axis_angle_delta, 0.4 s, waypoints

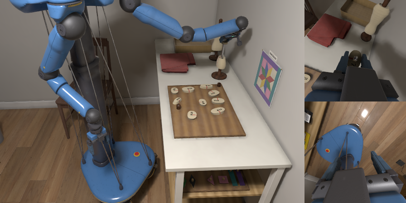R 92 -216 692, 0 0 -100, -27 -96 0, 94. L 501 669 1075, -47 53 -71, 74 67 0, 40. Base. Camera 835 -899 1683, -40 71 -58, 88 48 -3

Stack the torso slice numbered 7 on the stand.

right position: 0.0 0.0 0.0; rotation: 0.03 0.01 1.00 0.9
left position: 0.0 0.0 -7.3; rotation: -0.14 -0.12 -0.98 1.0; gripper: 3.8
base: 0.0 0.0 0.0
